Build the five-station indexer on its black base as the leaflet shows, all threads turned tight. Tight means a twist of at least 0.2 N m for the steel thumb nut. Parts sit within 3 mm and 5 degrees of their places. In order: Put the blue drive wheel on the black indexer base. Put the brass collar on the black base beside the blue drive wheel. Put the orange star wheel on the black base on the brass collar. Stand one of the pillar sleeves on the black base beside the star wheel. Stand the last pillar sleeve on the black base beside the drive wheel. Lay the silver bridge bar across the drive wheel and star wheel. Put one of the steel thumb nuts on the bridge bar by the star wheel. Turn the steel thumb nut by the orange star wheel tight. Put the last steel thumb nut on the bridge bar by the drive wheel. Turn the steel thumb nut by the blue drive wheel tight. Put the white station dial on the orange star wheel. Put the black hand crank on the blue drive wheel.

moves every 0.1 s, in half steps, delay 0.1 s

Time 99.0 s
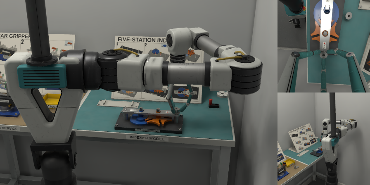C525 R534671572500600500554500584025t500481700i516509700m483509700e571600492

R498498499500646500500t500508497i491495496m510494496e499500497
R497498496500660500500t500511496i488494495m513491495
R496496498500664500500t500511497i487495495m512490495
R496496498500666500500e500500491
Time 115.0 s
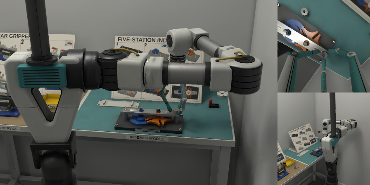C525 R534672572500600500600500500032t500478699i519511700m480511699e571600492

R498496499500332500500t500505500i495497500m504498500
R498496499500348500500
R498498499500432500500t500505500i495497500m504498500
R499498497500528500500t500499500i495497500m504498500
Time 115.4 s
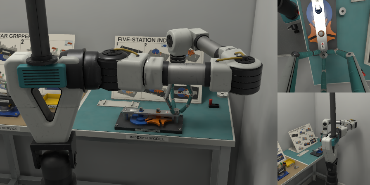C525 R534672572500600500557500582025t500481700i515509700m483510700e571601492

R499498497500606500500t500503499i496497499m504498499e498500495
R499498497500644500500t500507498i491495496m508495497
R496498498500660500500t500511496i486494494m510492495
R496498498500664500500t500509497i488496495m508493496e499504497
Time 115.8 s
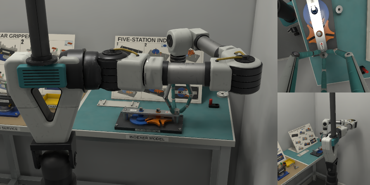C525 R534672572500600500588500547022t500482699i515507700m485510699e571600492

R496498498500668500500t500509497i487495495m510492496
R497496496500668500500t500509498i485494495m511490496
R497496496500668500500t500510497m512490495
R497496496500668500500e497500496
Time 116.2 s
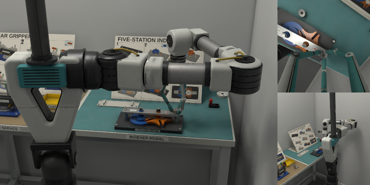C525 R535672572500600500592500461021t500483699i514508699m485510699e571600492

R496496498500668500500i485493494
R496496498500668500500
R496496498500668500500e499500493
R496496498501668498500
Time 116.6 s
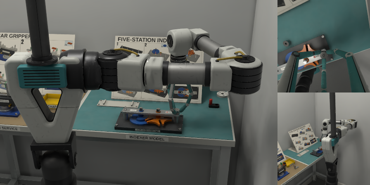C525 R535672572500600500528500404021t500483699i514508699m485510699e571600491

R496496498501668498500
R496496500500668500500e500502496
R496496500500668500500i484494494m512490495
R496496500500668500500
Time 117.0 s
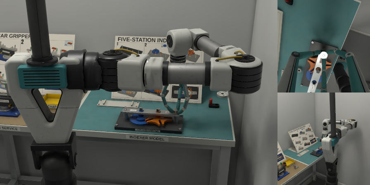C525 R535672572500600500453500412021t500483699i514508699m485510699e571600491

R496496500500668500500
R496496500500668500500e499500497
R497496501500668500500
R497496501500668500500
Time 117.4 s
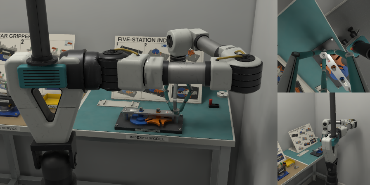C525 R534672572500600500402500482021t500483699i514508699m485509699e571600492

R497496501501668498500e500504496
R497496501501660498500
R497496501503618499500
R498496499502570501500
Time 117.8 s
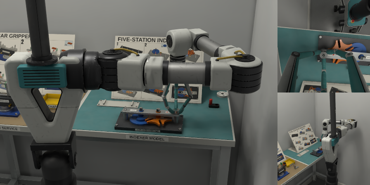C525 R534672572500600500423500564021t500483699i514508699m485509699e571600492

hold
R500496500500512500500
hold
hold
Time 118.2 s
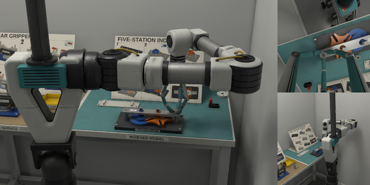C525 R534672572500600500446500584021t500483699i514508699m485509699e571600492

hold
R498498499500452500500t500508498i488496496m509492497
R498500499500404500500t500502499i496499499m503497499
R498500499500364500500t500499500i501500500m500501500e499500493
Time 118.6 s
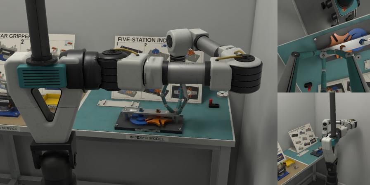C525 R534672572500600500443500582021t500483699i514508699m484509699e571600492

R500498500500346500500t500499500i502500500m500502500
R498498499500340500500t500499500i502500500m499502500
R498498499500338500500t500498500i502500500m498502500e500502491
R498498499500338500500t500497500i503501500m497502500
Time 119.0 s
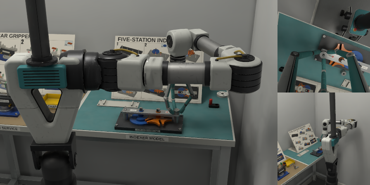C525 R534673572500600500402500522026t500481699i516510700m483510699e571600492

R498498499501336498500
R498498499500336500500i502501500e500502496
R496498498500336500500t500499500i502501500
R496496498500338500500m499500500
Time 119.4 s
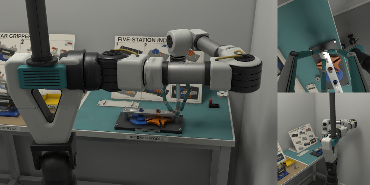C525 R535673572500600500420500440032t500478699i519511700m480511699e571600492

R497498496500338500500t500499500e499504493
R496498498500338500500
R497498496500346500500
R498496499500384500500
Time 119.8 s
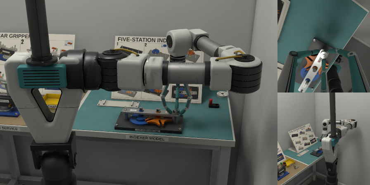C525 R534673572500600500504500400034t500477699i520512700m480511699e571600492

Rt500502500i497498500m502499500
R498496499t500504500i495497500m504498500
hold
Rt500504500i495497500m504498500
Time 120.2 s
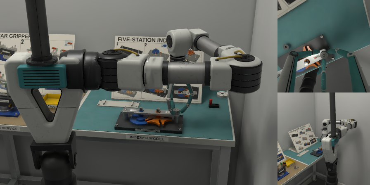C525 R534673572500600500542500409028t500480699i517510700m482510699e571600492

Rt500504500m504498500
Rt500504500i500500499m501500500
Rt500503499i493496497m506497498
Rt500509497i484491494m514492495
R497498496500506500500t500511496i482489494m516490494
R496498498502540501500i483490494m516491494e498504490
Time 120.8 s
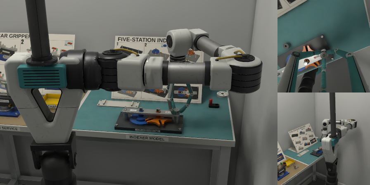C525 R534673572500600500543500410022t500483699i515509699m484509699e571600492

R496498498502580501500
R496498498500614500500
R496496498500630500500i483492494e499504497
R496496498500636500500
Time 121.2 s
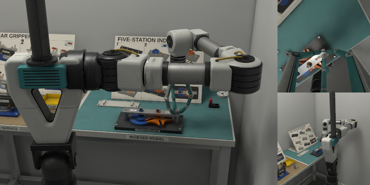C525 R534673572500600500512500401021t500483699i515508699m485509699e571600491

R496496498500638500500i481492493m514490494
R496498498500640500500
R496498498500636500500t500512496i480492493m515489494
R496496498500610500500e499502493
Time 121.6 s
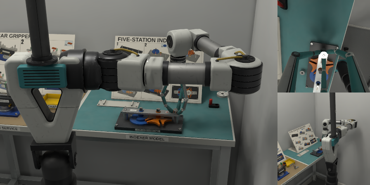C525 R534673572500600500443500418021t500483699i515508699m486509699e571600491

R496496498500582500500t500513495i479492492m516489493
R496496498500558500500t500515495i477491491m518487492
R496496498500546500500
R496496498501542498500i476490491m519487492
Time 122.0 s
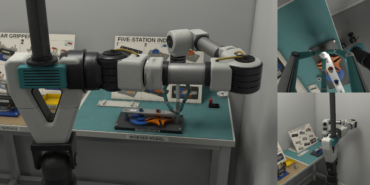C525 R534673572500600500409500459021t500483698i515507699m486509699e571600491

R496496498501540498500t500516494i475490490m519486491
R496496498500540500500
R498496499500540500500i475491490
R498496499500540500500
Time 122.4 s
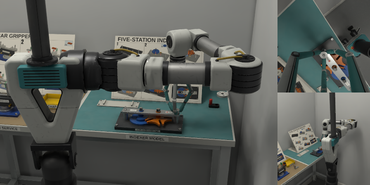C525 R534673572500600500403500477021t500483698i515507699m486509699e571600492

R496496498500540500500
R496496498500540500500
R496496498500540500500i474492491m518484492
R496496498500540500500
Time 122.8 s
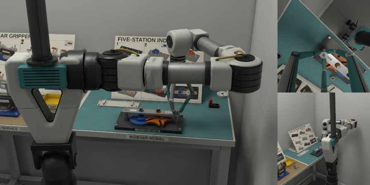C525 R534673572500600500400500498021t500483698i516506699m487510699e571600492

R496496498500540500500i473494490m516483492e500504491
R496496498500540500500i472496490m516482492
R496496498501538498500t500512496i480494493m512487494
R496496498501528498500t500504499i493499498m504495498
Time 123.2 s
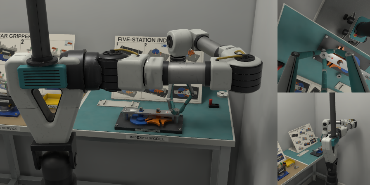C525 R535673572500600500402500521021t500483698i516506699m487510699e571600492

Rt500499500i501500500m499500500
Rt500499500i500502500m498500500
Rt500499500i501502500m498500500
Rt500499500i501502500m498500500
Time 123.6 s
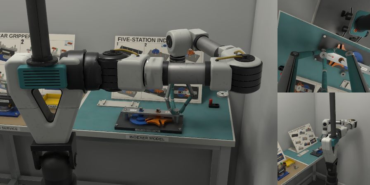C525 R534673572501600500405501530025t500481699i518506700m486512699e571600492

Rt500497500i502502500m497501500
Rm498501500
Ri502502500m498501500
Ri502503500m498500500
Rt500499501i501503500m497500501
hold
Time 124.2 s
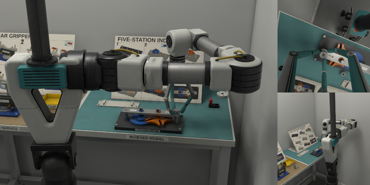C525 R534673572501600500405501530032t500478699i521509700m482513699e571600492

hold
hold
Ri500501500
R499498497
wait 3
Rt500503500i497499500m503498500
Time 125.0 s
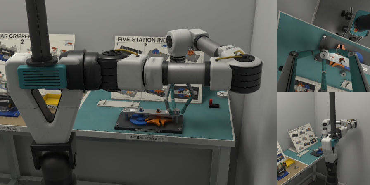C525 R535673572501600500405501530035t500477700i521512700m480512700e571600492

Rt500505500i495497500m505496500
Rt500505500i499500500
Rt500505500m505497500
Rt500504499i493497498m506497498
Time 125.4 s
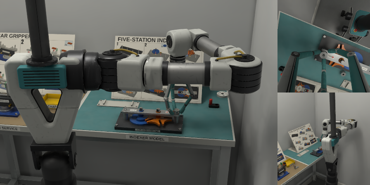C525 R535673572500600500405500530028t500482700i520511700m484510700e571600492

R496498498t500508497i487493496m512493495
R496498498500502500500t500509497i487492496m512492495
R496498498500506500500t500509497m512492496
R497496496500514500500t500511497i488493496m514491495
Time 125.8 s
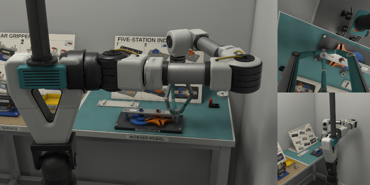C525 R535673572501600500405500531022t500483699i516509699m485509699e571600492

R497496496500518500500t500513496i486492495m517490494
R496496498500520500500
R496498498500516500500
Rm516489494
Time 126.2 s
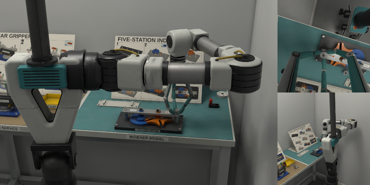C525 R535673572500600500408500539022t500483699i516509699m486509699e571600492

Rt500514495i483491494m517487493
Rt500516495i481491493m519486492
Rt500518494i478490492m521484491
hold
Rt500521492i475487489m525482488
R496496498500508500500t500523491i473486488m527481486
